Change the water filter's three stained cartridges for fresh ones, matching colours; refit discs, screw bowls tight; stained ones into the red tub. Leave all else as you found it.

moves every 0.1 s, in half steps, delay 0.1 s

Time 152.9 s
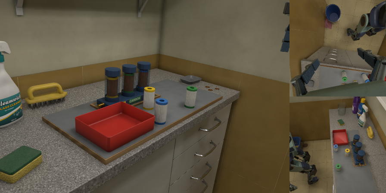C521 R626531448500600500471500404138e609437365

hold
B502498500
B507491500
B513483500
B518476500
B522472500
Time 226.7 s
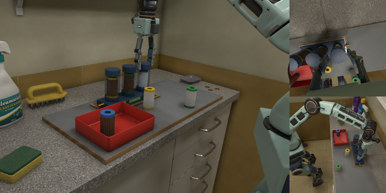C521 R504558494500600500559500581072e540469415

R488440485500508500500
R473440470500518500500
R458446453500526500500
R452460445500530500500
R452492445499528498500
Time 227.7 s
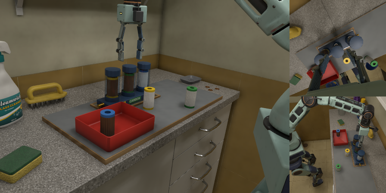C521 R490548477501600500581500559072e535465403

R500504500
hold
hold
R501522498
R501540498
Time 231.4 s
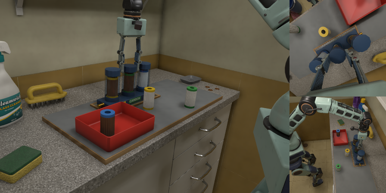C521 R489558478498600501424499435056e549463416

R503502495499384496500
R503502495499384496500
R505502495499382496500
R505502495499382498500
R505502496498384499500
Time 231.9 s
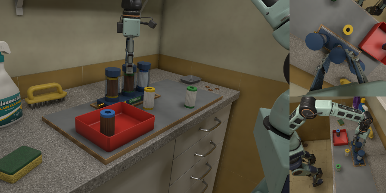C521 R489558477499600500524500403056e553464421

R505502496498386499500
R504502499498382499500
R504502499498382499500
R504502499498384499500
R504502499497384497500
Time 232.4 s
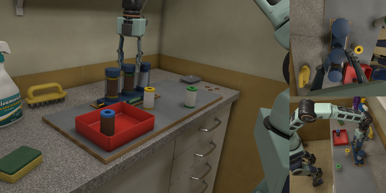C521 R490558477499600501594501467056e558465426

R502502499499388496500
R502502499499402496500e514516521
R500502500499422498500
R500502500499448498500
R500502500499470498500
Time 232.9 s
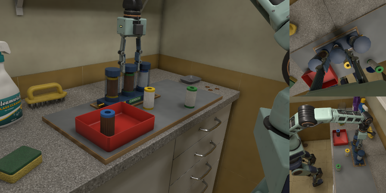C521 R490558477499600500579501562056e563468431

R499502498499486498500
hold
hold
R499502498499500498514
hold
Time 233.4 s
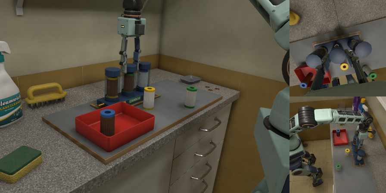C521 R490557477499600500564500576056e563468431

hold
hold
R501500502500516500500
R499500502500542500500
R498500501502570499500
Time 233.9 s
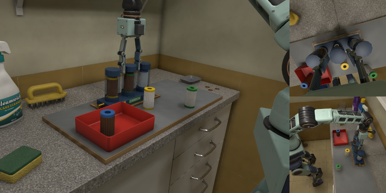C521 R490558477500600500568500573070e563469431

R498500501502592499500
R500498500502606499500
R500498500502608499500
R500500500502610499500
R500500500501610502500
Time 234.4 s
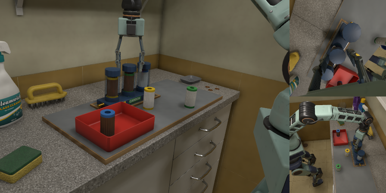C521 R490558477500600500600500496070e559466427

R500500500501610502500
R502500499500610500500
R500500500502608499500
R500500500502610499500
R500500500500610500500
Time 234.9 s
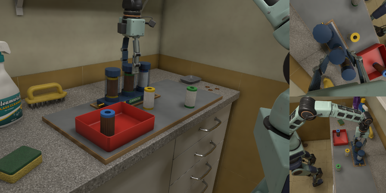C521 R490558477500600500546500411070e554464422

R500500500500610500500
R500498500500610500500
R500498500502608499500e488498487
R500500500502610499500
R500502500500610500500
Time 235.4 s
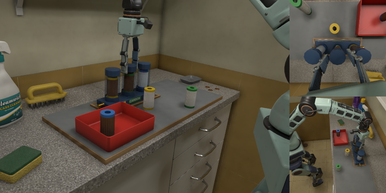C521 R490558477500600500455500410070e550463417

R500500500500612500500
R500500500500610500500
R500500500502610499500
R500500500502610499500
R500500500501610502500
